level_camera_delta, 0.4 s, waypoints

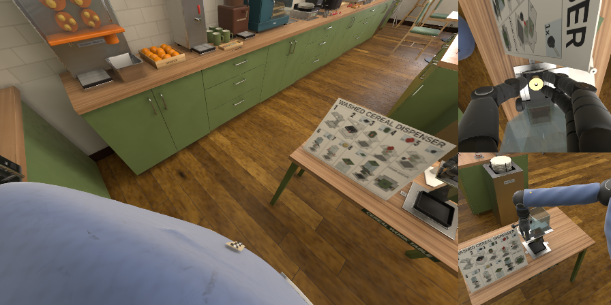R 798 477 295, 10 99 -1, 86 -8 51, 28, tips 0 -26 176, 15 24 178, -15 24 178. Base. Camera 685, -1 78 62, 100 1 0

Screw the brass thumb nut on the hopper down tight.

R501499497505460495501t500499500i500500500m500501500 B500500500
